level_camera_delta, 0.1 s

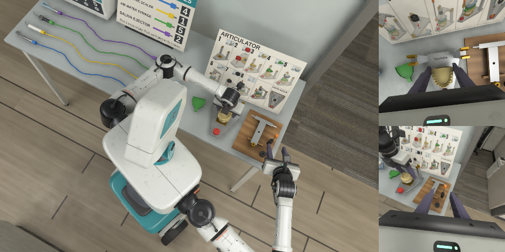R 419 1221 377, 16 64 75, 98 0 -21, 52. L 245 1365 605, 10 98 18, 89 -1 -45, 69. Base. Camera 1426, 5 93 36, 100 -5 0

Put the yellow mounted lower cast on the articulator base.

R500500500 L499506500500500501490 B500500500
